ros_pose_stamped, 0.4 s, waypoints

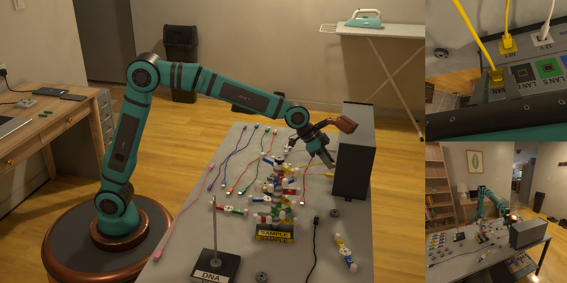R 917 137 118, 62 0 -79, -1 100 0, 24. Base. Camera 917 -1151 897, -29 82 -49, 95 32 -2
pose: {position: {x: 0.9166, y: 0.1371, z: 0.1183}, orientation: {x: -0.003, y: 0.946, z: 0.001, w: 0.325}}
gripper: {position: 0.0237}
base: {forward: 0.0000, left: 0.0000, turn_left: 0.000}

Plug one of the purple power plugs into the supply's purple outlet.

pose: {position: {x: 0.8610, y: 0.1255, z: 0.1386}, orientation: {x: 0.057, y: 0.940, z: -0.022, w: 0.335}}
base: {forward: -0.0002, left: 0.0000, turn_left: 0.000}
